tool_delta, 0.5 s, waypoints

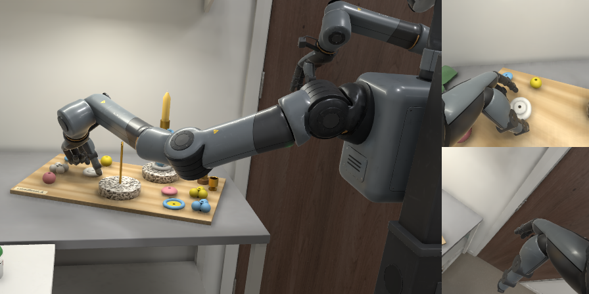R 272 290 1481, 0 100 0, -23 0 97, 96, tips 17 -13 122, 29 106 123, 6 107 125, -18 107 121. L -309 543 1376, 35 91 23, 65 -6 -75, 45, tips 17 -4 124, 27 -88 125, 6 -44 75, -13 -40 67. Base. Camera 1382, 3 31 95, 99 -11 0

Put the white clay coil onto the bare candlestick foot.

R500500500t500500500 L494498512500500500499t500499500i500500500m500500500r500501499 B500500500
